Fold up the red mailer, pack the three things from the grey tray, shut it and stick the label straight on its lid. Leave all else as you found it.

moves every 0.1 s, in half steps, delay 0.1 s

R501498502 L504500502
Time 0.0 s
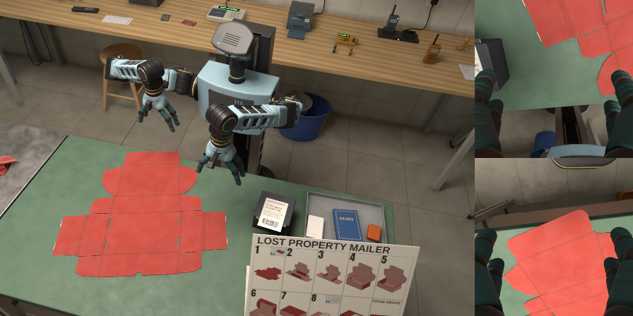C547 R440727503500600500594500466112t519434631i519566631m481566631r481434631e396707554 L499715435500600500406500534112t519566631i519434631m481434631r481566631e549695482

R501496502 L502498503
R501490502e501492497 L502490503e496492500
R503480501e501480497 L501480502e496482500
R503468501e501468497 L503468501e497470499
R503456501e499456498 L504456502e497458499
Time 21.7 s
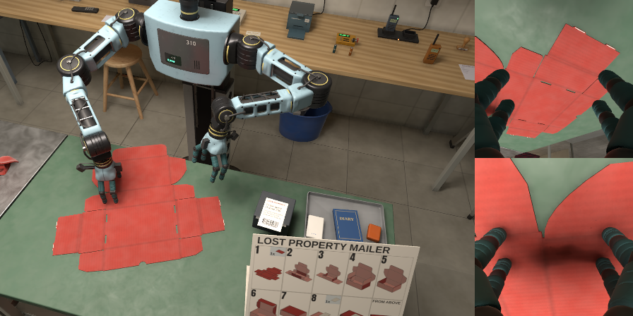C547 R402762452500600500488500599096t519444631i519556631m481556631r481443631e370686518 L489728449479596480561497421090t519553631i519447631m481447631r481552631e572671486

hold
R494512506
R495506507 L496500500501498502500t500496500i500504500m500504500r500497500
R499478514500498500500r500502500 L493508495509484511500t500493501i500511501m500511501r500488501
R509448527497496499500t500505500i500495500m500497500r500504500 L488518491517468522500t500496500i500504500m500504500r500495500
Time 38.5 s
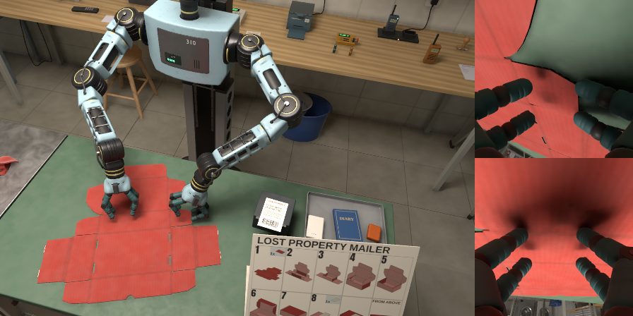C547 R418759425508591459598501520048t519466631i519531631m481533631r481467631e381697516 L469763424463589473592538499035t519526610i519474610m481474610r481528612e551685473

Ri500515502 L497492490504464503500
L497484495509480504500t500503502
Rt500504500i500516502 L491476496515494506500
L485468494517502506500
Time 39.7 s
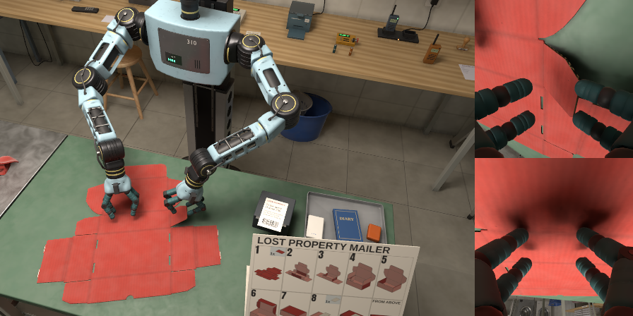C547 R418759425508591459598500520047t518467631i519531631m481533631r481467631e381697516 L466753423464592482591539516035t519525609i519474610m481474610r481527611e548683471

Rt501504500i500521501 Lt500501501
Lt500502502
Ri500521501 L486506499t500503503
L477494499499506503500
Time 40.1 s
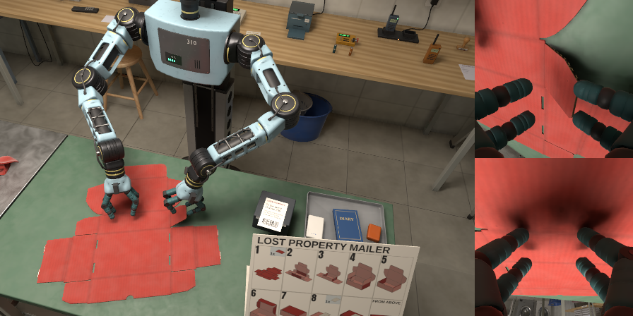C547 R418759425508591458598500521048t519467631i519532631m481533631r481467631e381697516 L466753423464592482591539516034t519524608i519474610m481474610r481527611e548683471

Ri500521500 L464478497499512503500t500503503
Ri500521500 L444470495499514503500t500503503e467488486
Ri500521500 L429472492
L413484489498504505500
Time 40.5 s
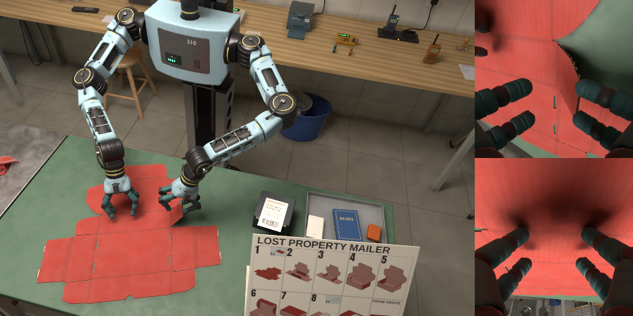C547 R418759425509590458598500521053t519468631i519537631m481533631r481467631e381697516 L461749423462591485591539510035t519525610i519474610m481474610r481527611e546682470

Ri500515500 L408500488496500509500t500501501i500501499m500501499r500498498
Rt500503500i500513500 L413522487498500513500t500499500i500503498m500503498r500497498
R504522503t500502500i500512500 L422542489498500517500t500499502i500502499m500502499r500498499
Ri500510501 L442556491500500521500t500501501
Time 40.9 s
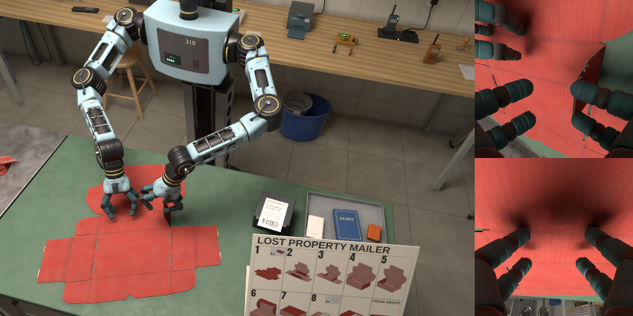C547 R417759425509590458598500520054t518469631i519539631m481533631r481467631e381697516 L447748421458590485590543509029t519520607i519475609m481475609r481525609e535682467

Rt501500501i500508501 L461564492501500522500t500498500i500507497m500507497r500493497
Ri500507501 L476560495502500520500i500506497m500506497r500494497
Rt501500501i500506501 L488556495503500517500t500496499i500505497m500505497r500494497
Ri500506501 L495542498502500512500t500497499i500504498m500504498r500495498
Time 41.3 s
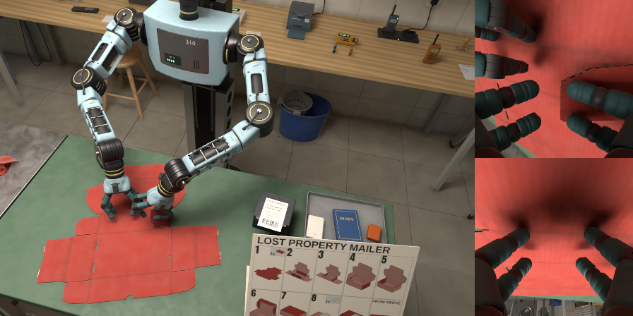C547 R418759425509591458598500520054t518468631i519538632m481533631r481467631e381697516 L440757420449585487585552510021t519518607i519481607m481481607r481519607e529689468

Rt501500500i500505501 L499524498501500506500t500497500i500504499m500504499r500496499
Ri500505501 L507484501500500491500t500500501i500502500m500502500r500499500e501478493
Ri500504501 L519446501501498474500t500504502i500498502m500498502r500503502e495448482
Ri500503501 L541430504503498461500t500510503i500491504m500491504r500509504e500432479
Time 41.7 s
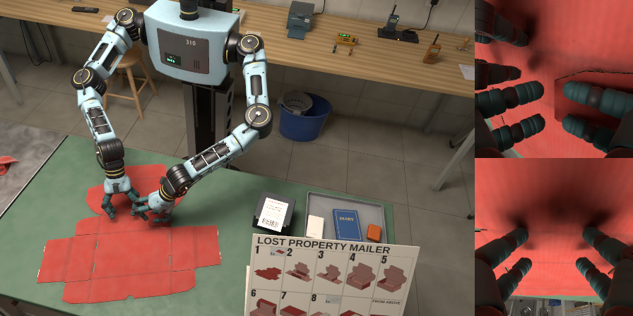C547 R418759425509591459598500521054t519467631i519537632m481533631r481467631e381697516 L440759420448585488584553510015t519515607i519484606m481484606r481516606e528692469

L566436507508496454500t500510503i500490504m500490504r500509504
Ri500502501 L578466509513498446500t500509503
L579494510517498440500t500503501
Ri500501501 L568518510517498440500
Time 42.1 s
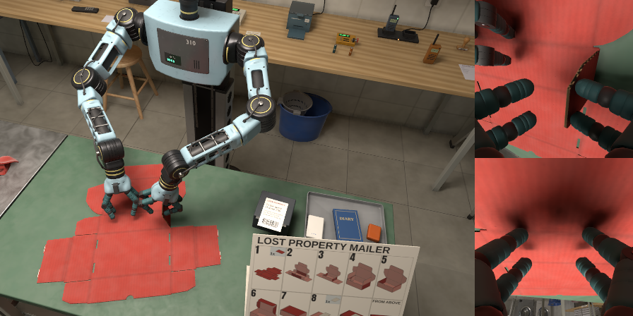C547 R418759425509591459598500521054t519466631i519536632m481533631r481467631e381697516 L451751421471595491594530513036t519527611i519475610m481475610r481525610e529682466

Ri500501500 L551528508515498446500r500501500
Ri500500501 L531522506511498462500
Rt501502501i500499500
L505504502503500489500
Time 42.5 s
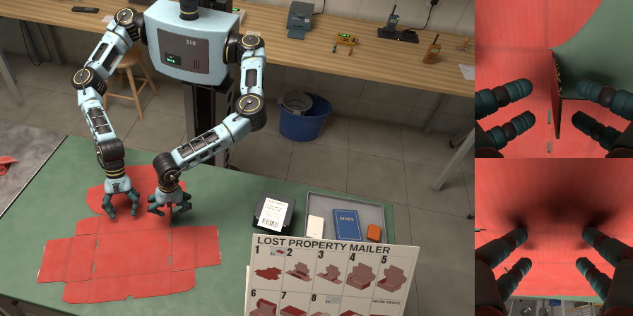C547 R418759425509591459598500520054t519466631i519536631m481533631r481467631e381697516 L459754423497600499599503515036t519526611i519474610m481474610r481526610e522680466

Rt501503501i500498501 L503502501
Ri500497501
L500502500500500500500
Ri500496500 L499502498
L499504498505500504500t500492499i500504499m500504499r500492499
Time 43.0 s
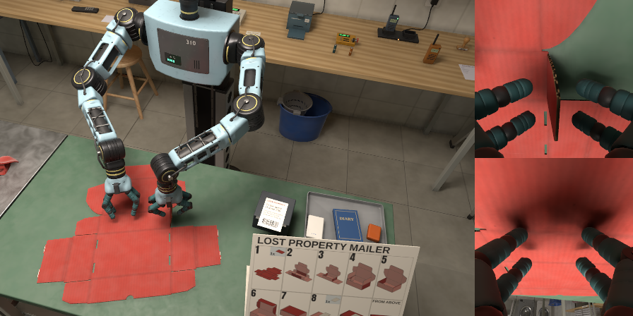C547 R418759425508591458598500520054t519466632i519536631m481533631r481467631e381697516 L460755423500600500599500515036t519526611i519474610m481474610r481526610e520680466

Rt500504500i500495500 L501512497519502513500t500491499r500491499
L501520497527502519500t500491499i500511499m500511499r500491499
Ri500494500 L501520497522502515500t500494499i500511499m500511499r500494499
R492508507 L499516498t500494500i500505500m500505500r500494500
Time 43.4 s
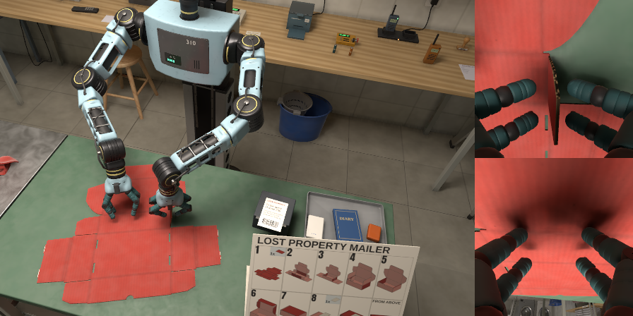C547 R418759425508591458598501520054t518466631i519536631m481533631r481467631e381697516 L459756423495600507599504515023t519518610i519479609m481479609r481518610e519682466

R479472519t501505500i500493500 Lt500495500i500505500m500505500r500495500
R464440541501496502500 Lt500495500i500505500m500505500r500495500
R462416572502488508500t501502499 L499500503500500500500t500494500i500505500m500505500r500495500
R469422604504478516500t500498500i500501500 Lt500495500i500505500m500505500r500495500
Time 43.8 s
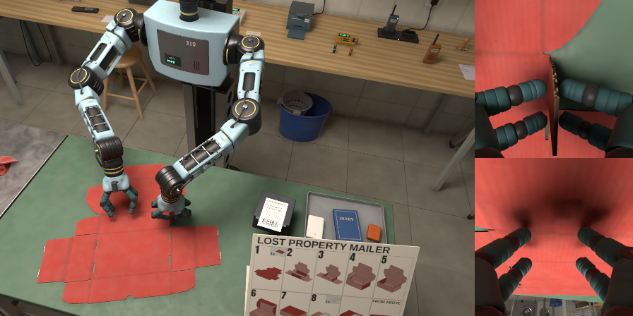C547 R416756427508591459598500520045t519470631i519531631m481533631r481467631e377696518 L459758422491599513599507515008t519511610i519487609m481487609r481512609e518684466

R483448624507468521500t499497500i500503500 Lt500495500i500505500m500505500r500495500
R491472636510464526500t499495500i500505500m500503500r500498500 L499498507500496500500t500500499i500505500m500500499r500495500
R495486638513460527500e443476553 L490496515501486497500t500496496i500505496m500505496r500495496
R497492642514460529500i500503500m500502500 L479494528502470495500t500491492i500511490m500512490r500489490
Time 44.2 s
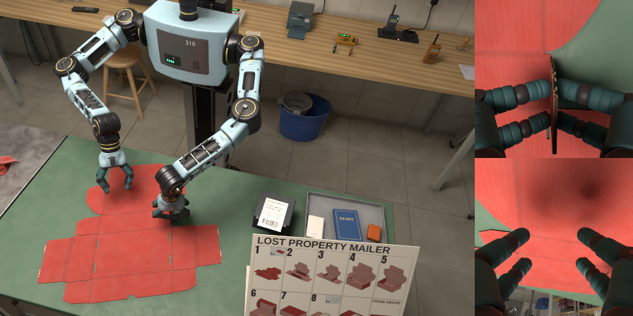C547 R411746445504592462593510534048t519467631i519532631m481533631r481466631e363692527 L459758423491599513599507515000t519507610i519491610m481491610r481507610e518684466

R498492643514458529500 L469490543501454493500t500487489i500516484m500518484r500485484
R499492645515460531500t500498500i500503500m500502500r500498500 L460490555501440493500r500486486e499490498
R499492645515458531500 L454492565503430494500t500489491m500516486e494488497
R500492642515460531500 L449496568505424493500
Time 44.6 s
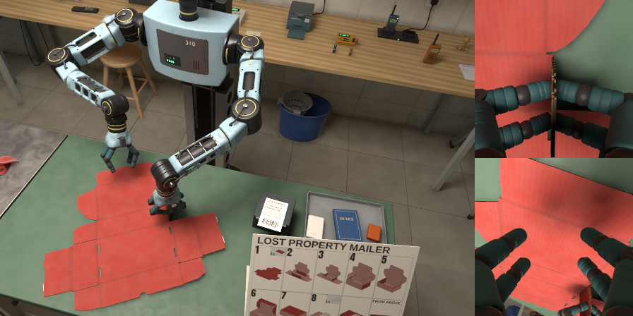C547 R411745467497594467581522555054t518465631i519535631m481535631r481465631e355688536 L455757428492599512593503536000t519505608i519493608m481492608r481505608e519683466

R502492641514460529500 L447498569507422492500r500486487
R518498634511462528500 L443500566508420491500
R549510615509468525500 L443500562511420491500
R583522586506478519500 L441500558512418493500
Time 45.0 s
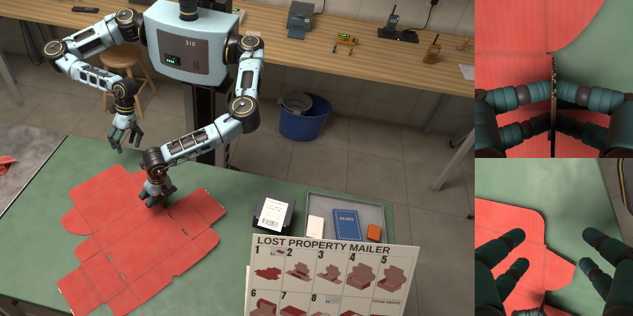C547 R410743490488595471562530573057t518464631i519537631m481536631r481464631e350686542 L446757439492599511570497572000t519506608i519493608m481493608r481505608e516682466

R612530552503488514500 L443500553515418494500
R621534528 L441500549516420496500
R615532513500498504500 L439500543519420496500e456506511
R593526510498498501500 L435498539520420498500
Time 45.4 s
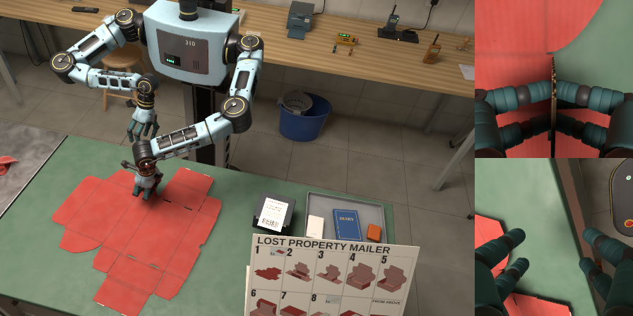C547 R425748501482594472551534579057t518464631i519537631m481537631r481464631e360693531 L435757447490598515530489595000t519506608i519493608m481493608r481505608e510684467

R557516507 L432498534521420500500
L429500529519420501500
R508502502 L428500522519420505500
L425500517520420507500
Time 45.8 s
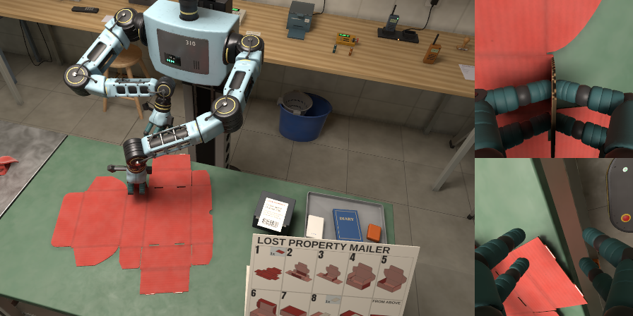C547 R437751502481594471551535579057t518464631i519537631m481537631r481464631e371699523 L424757453483596520486477596000t519505608i519493608m481493608r481505608e503685469

L425502513519418510500
L424502508519420513500
L425504505517424513500e470512517
L431506504515432514500e474508515
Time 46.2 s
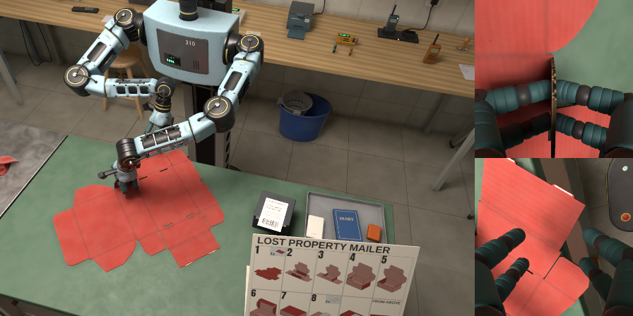C547 R437751502482594471551534579057t518464631i519537631m481537631r481464631e371699523 L411757455470593520446466577000t519505608i519493608m481493608r481505608e497688472

L441506501511444515500e480510514
L459504500507458512500e489510509
L476502502503474510500
L491500500
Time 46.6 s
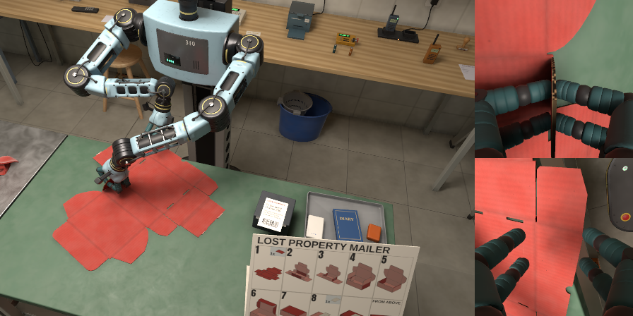C547 R437751502482594471551534579057t518464631i519537631m481537631r481464631e371699523 L400758455457589515427456552000t519506608i519493608m481493608r481505608e493690474

hold
hold
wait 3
L504498503
R504498500 L506498503
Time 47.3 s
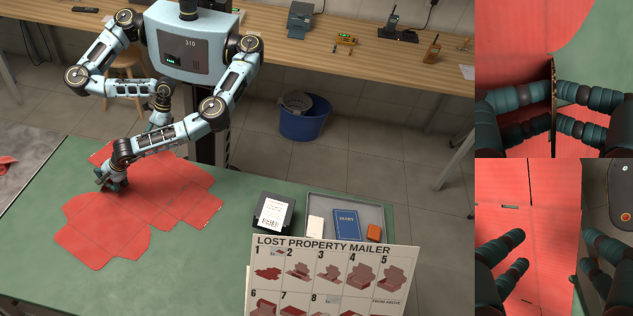C547 R437751502482594471551534579057t518464631i519537631m481537631r481464631e371699523 L399758455455588513425455548000t519505608i519493608m481493608r481505608e493690474

hold
hold
hold
hold
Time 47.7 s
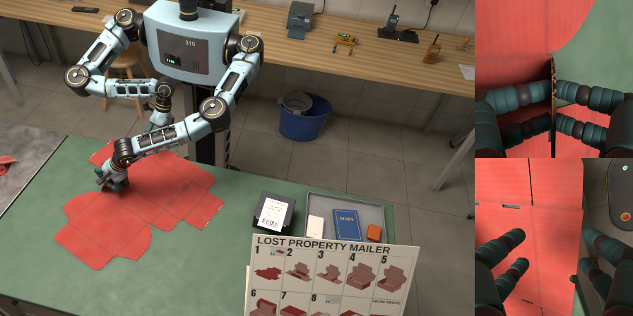C547 R437751502482594471551534579057t518464631i519537631m481537631r481464631e372699523 L399758455455588513425455548000t519505608i519493608m481493608r481505608e494690474

L505500513
L506502522t500492494i500512489m500512490r500489491
L502502524t500497498i500504497m500504497r500496497
L495500519t500501500i500499500m500499500r500501500
L487494517t500503500i500497500m500497500r500503500
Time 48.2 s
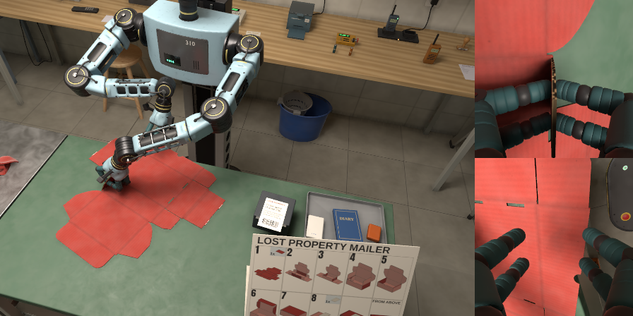C547 R437751502482594471551534579057t518464631i519537631m481537631r481464631e372699523 L400759457455588512425455548000t519506608i519492608m481492608r481506608e495690473

L482486517t500505500i500495500m500495500r500505500
L483466514t500516499i500483500m500483500r500518500
L492444509499500498500t500509500i500493501m500492501r500508501
L520422498494500497500t500513501i500488502m500488502r500514501
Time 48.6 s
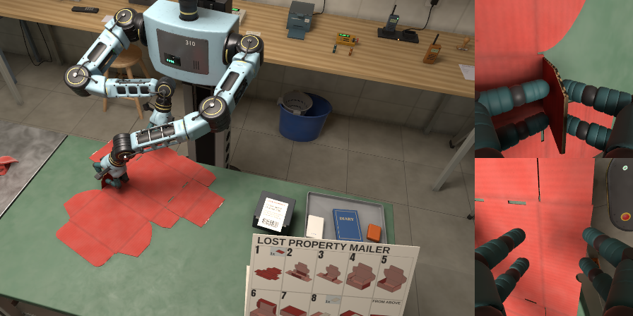C547 R437751502482594471551534579057t518464631i519537631m481537631r481464631e372699523 L397757460455588513425455548012t519514609i519486608m481485608r481513608e494690474

L550414488488498495500t500505501i500495501m500495501r500506501e555440462
L586430481476496490500t500514509i500484510m500484510r500516509
L612454483468496484500t500507506i500497501m500497501r500504502
L629476485460494479500t500512509i500486511m500487511r500514512
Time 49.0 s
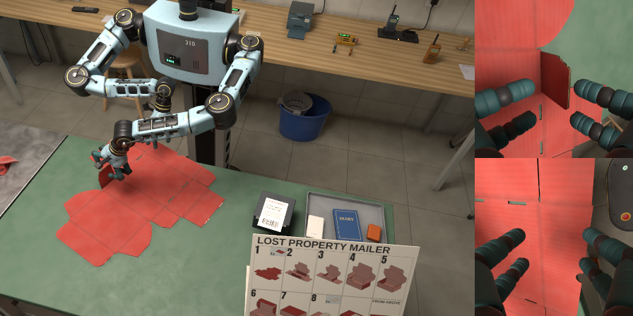C547 R437751502482594471551534579057t518464631i519537631m481537631r481464631e372699523 L403745458457590506423459550036t519527612i519474612m481473612r481526612e501681469

L635486483458494478500t500508507i500490508r500510509
L635490483456494479500t500515513i500480515m500481515r500519515e583446485
L633496483458494478500t500505508i500494508m500494508r500507508e578452493
L616524485461494480500t500511507i500488507m500488507r500512507
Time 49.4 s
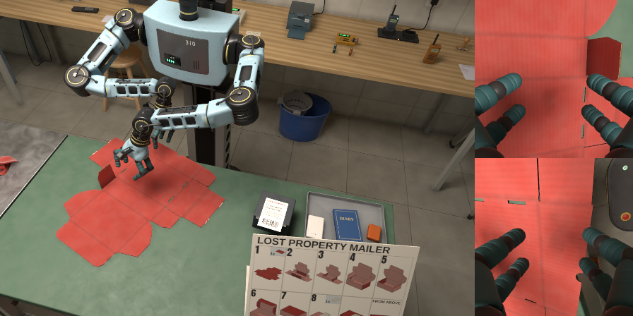C547 R437751502482594471551534579057t518464631i519537631m481537631r481464631e372699523 L424741455467593484418480554066t519541624i519459624m481459624r481541624e516672465

L593556489470494483500t500508503r500508503e544524501
L557582495e525568504
R499500503 L529588498492498493500e514590508
L510578501e509586511
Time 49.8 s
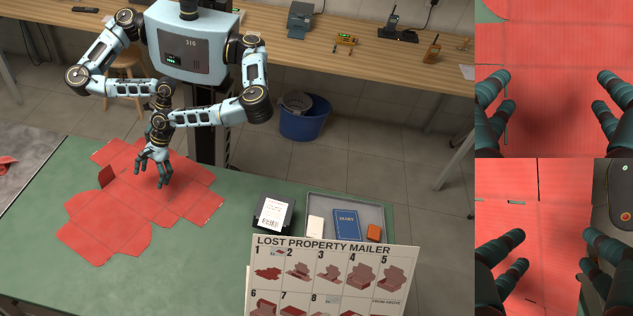C547 R438751502482594471551534579057t518464631i519537631m481537631r481464631e372699523 L440748453476591466416498554088t519552631i519448631m481448631r481552631e525673465

L505564502e508576514
L502552503e506566515
L504544503e504558516
L502532503e504540511
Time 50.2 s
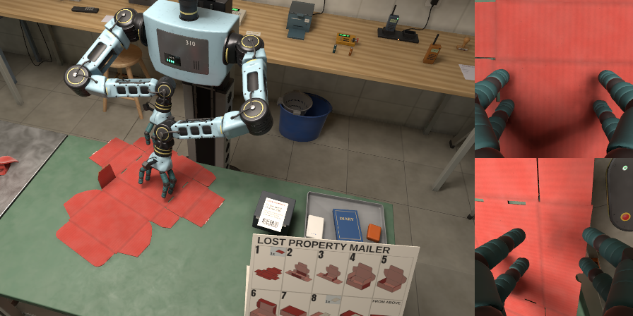C547 R437751502482594471551534579057t518464631i519537631m481537631r481464631e372699523 L441759452477591465416500554090t519553631i519447631m481447631r481553631e526686467

L503530501500500500500e502528508
hold
L504530500m500502501r500501501
Lm500503501
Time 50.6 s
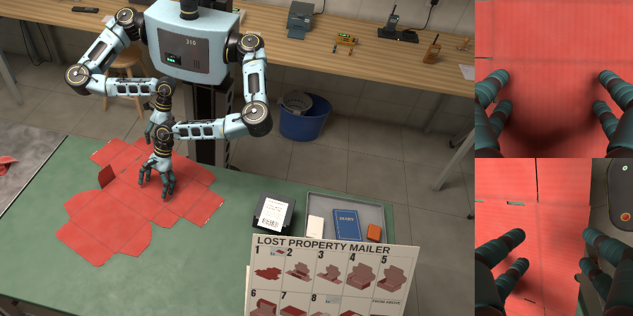C547 R437751503482594471551535579057t518464631i519537631m481537631r481464631e371699523 L441760453477591465416500554090t519553631i519447631m481445630r481552630e527689468

Lm500503502
R506518503495500503500 Lm500503502
R519550513489502509500 L504526503r500501502e501518506
R524574519480502514500 L505524502m500504502e504520507
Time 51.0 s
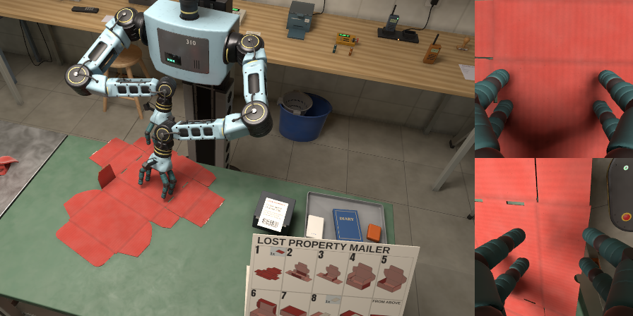C547 R438752503481593469550536578057t518464631i519537631m481537631r481464631e372699523 L441760453478591465416500553090t519553631i519447631m481445630r481553630e527689468

R520574516477500515500
R504554500477500515500 Lm500504502
R485532477480500514500
R478508469486500508500t500503500i500496500m500496500r500504500 L501526502
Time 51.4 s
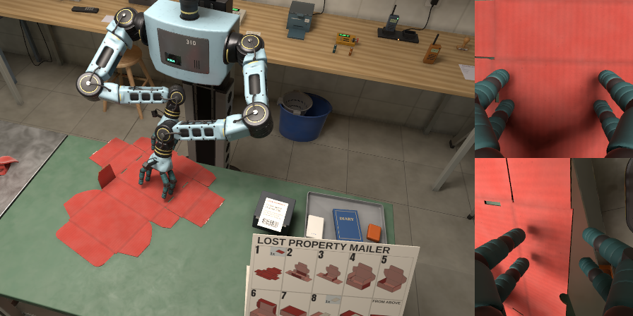C547 R440763504473587458547550573057t518464631i519537631m481537631r481464631e379705522 L441759452477591465415500553090t519553631i519447631m481447631r481554631e528691468

R485488478t500512498i500482497m500482497r500518497
R496468493502500499500t500505500i500495500m500495500r500505500
R500450500507500496500t500504500r500503500
R493438492510500494500t500505500i500491499m500491499r500508499
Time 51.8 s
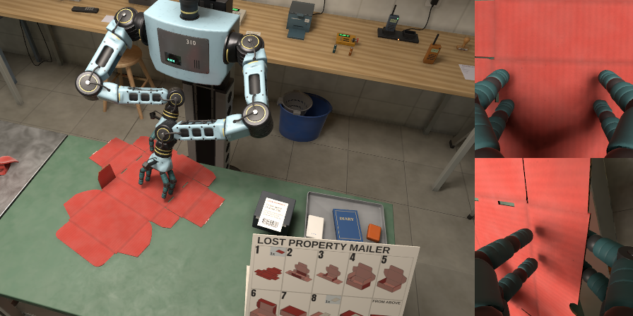C547 R438761501471585455546553571042t518471630i519529631m481529631r481473630e379704521 L441759452477591465415500553090t519553631i519447631m481447631r481554631e528691468

R485430478511500491500t500513497i500478494m500478494r500520494
R475432464513500490500t500515496i500472491m500472491r500524492
R467440450515500489500t500495501i500504501m500504501r500492502 Lr500499500
R459452440515500489500i500513503m500513503 Lm500504501
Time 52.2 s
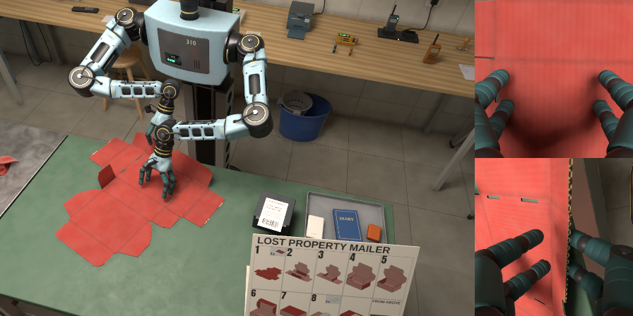C547 R436751498475589461548546574015t518484628i519515628m481515628r481491626e374699521 L441759452477591465415500553090t519553631i519447631m481447631r481554631e527691468

R456468433513500490500i500516504m500516504
R454484430512500493500i500508501m500508501
R454502430510500494500
R455518431509500495500i500498500m500498500r500498500
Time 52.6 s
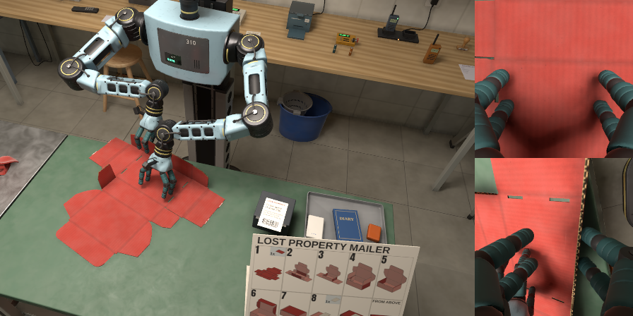C547 R430746488480593468550538578047t518472631i519535632m481535632r481473631e367693523 L441760452478591464415500553090t519553631i519447631m481446631r481553631e527691468

R457532437506500494500i500495500m500495500 Lr500499501
R463540447504500495500i500494500m500494500
R471546457504500495500i500493499m500493499
R478544469i500492499m500492499
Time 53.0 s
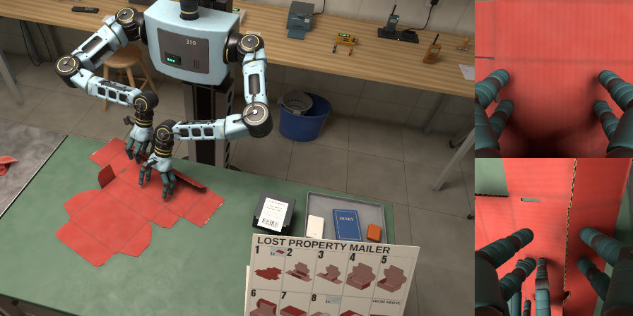C547 R424750479483595473551532579046t518472631i519535632m481534632r481472631e364692526 L441760452478591464415500553090t519553631i519447631m481446631r481553631e527691468

R483544473i500490499m500491499 Lm500505502
R485544477i500488499m500489499
R485540478i500487499m500488499 Lr500499501
Ri500487500m500488500
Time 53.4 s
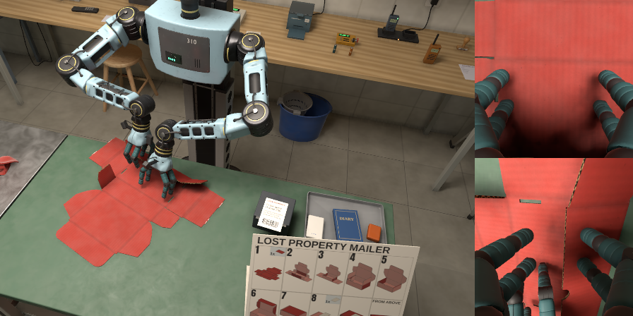C547 R423752478485596476552528581046t518472631i519534630m481534630r481472631e364692526 L441759453477590463416500553090t519553631i519447631m481446631r481553631e527691468

Ri500486500m500487500
Ri500485501m500486500 Lm500506501
Ri500484501
R497506490502500499500t500498500i500486501m500487500r500498500 L497506490502500499500r500498501
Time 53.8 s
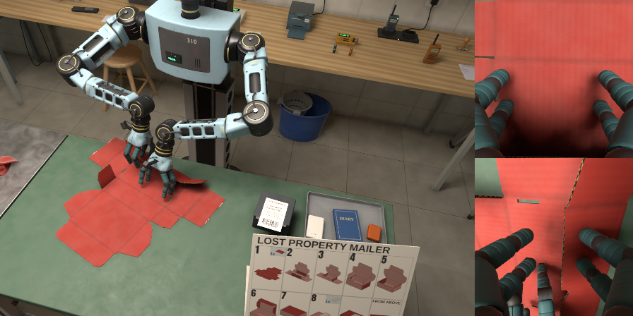C547 R423753478486596477552526581045t518472631i519533630m481533630r481472631e364693526 L441759453477590463416500554090t519553631i519447631m481446631r481554631e527691468

Ri500485501m500487500
Rm500487500
Rm500491500 L497506499m500506501
Ri500493500m500494500
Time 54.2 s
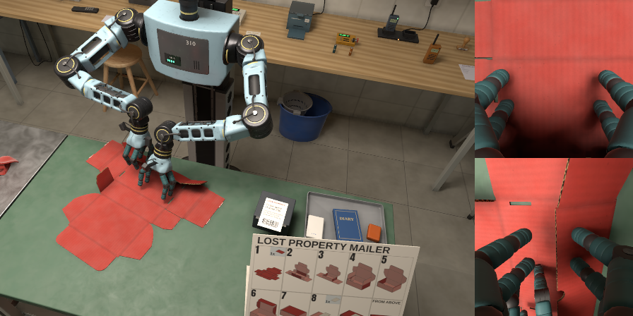C547 R423753477488597480552523582038t518470631i519525632m481525631r481470631e364692526 L441759451478591464415500553090t519553631i519447631m481446631r481553631e527691468

Ri500496500m500496500
R499498503493500504500t500502500i500495499m500495499r500502500 L500510504
R503484510486496508500i500496499m500496499 L499520503
R508470523484494509500t500499500i500499499m500499499r500499500 L499528503e499520507
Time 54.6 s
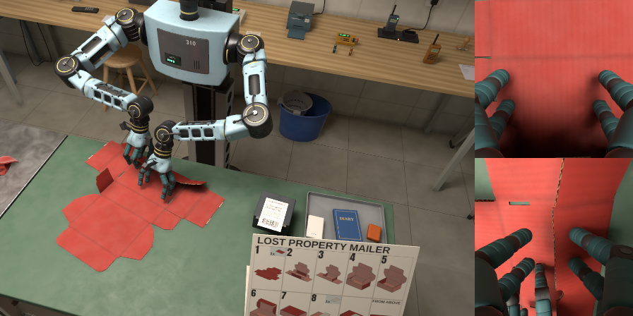C547 R423752477487597478551526582036t518471631i519524632m481524631r481471631e364692526 L441759451477590464415500553090t519553631i519447631m481447631r481553632e527691468

R519466538490494506500i500501499m500501500
R525474548500498500500t500496500i500506499m500506500r500496500
R529488552508500498500i500507499m500508500
R528500546510500497500i500507500m500508500
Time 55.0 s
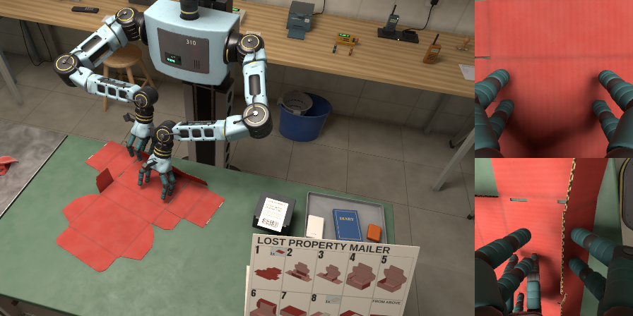C547 R426747483485595473548531582041t518469631i519526631m481526631r481469631e363691526 L441759451477591464415500553090t519553631i519447631m481447631r481552631e528692469

R519504530507500496500i500505500m500506500
Rm500503500
R503502505
hold
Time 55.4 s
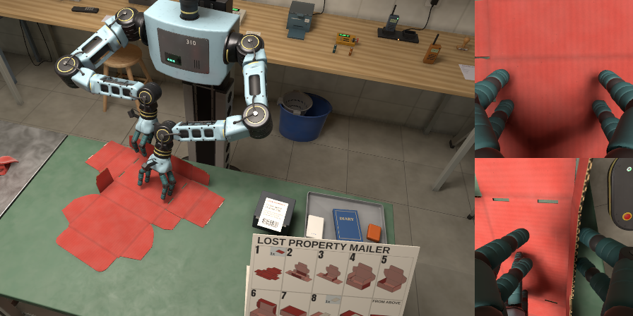C547 R429747488487596476549527583048t518468631i519532631m481533631r481468631e364692526 L441760451477591464415500553090t519553631i519447631m481446631r481552631e527692469

Lr500500501
Lm500507502
hold
Lr500501500
R497502499
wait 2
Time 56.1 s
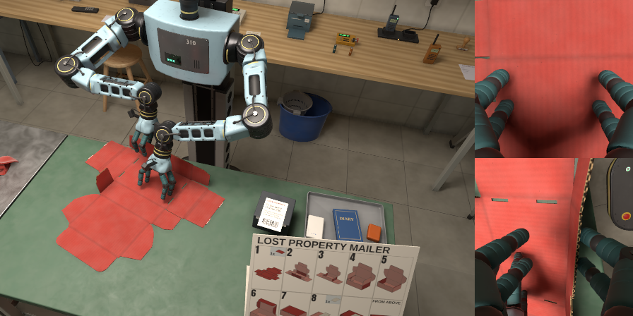C547 R429747488487596476549527583049t518468631i519532631m481533631r481468631e364692526 L441760451477591464415500553090t519553631i519447631m481446631r481552631e527692469

hold
R451518527503500494500t500497500i500503500m500503500r500497500
R406538553507498487500t500494500i500506500m500505500r500494500
R370550566508498482500i500505500r500495500 Lm500508502r500501501
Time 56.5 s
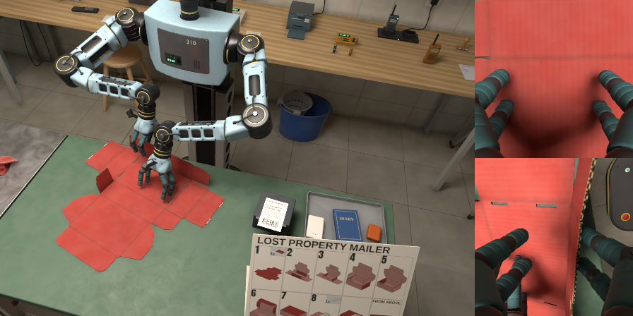C547 R426749490488597477549526583051t518466631i519534631m481534631r481466631e363692528 L441760451478591464415500553090t519553631i519447631m481447631r481553631e527692469

R369552558508498477500 Lm500507502r500501501
R391538522506498478500
R417524487505500481500 Lr500502501
R444506449504498482500
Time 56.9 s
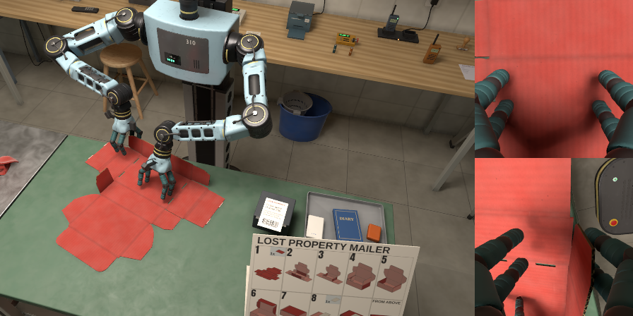C547 R406756498500598481551516585060t518462631i519538631m481538631r481463631e347689552 L441760451477591464415500553090t519553631i519447631m481446631r481552631e527692469

R467498425503498480500 Lm500508502
R494494412506498478500 Lm500508502
R520494413512496477500 Lr500503501
R550492426520496486500m500496500e538510408
